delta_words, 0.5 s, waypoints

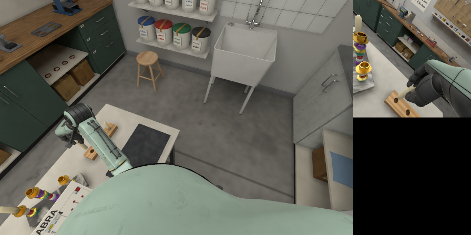R -474 685 331, -1 100 0, -98 -1 22, 12, tips 20 41 149, 31 72 150, 8 71 150, -13 49 73. Base. Camera 878, 0 83 56, 100 0 0

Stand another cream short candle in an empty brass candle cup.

R left 28 up 40 near 110 cw 9 close 12t500506498i500497499m500496499r500500501 B500500500
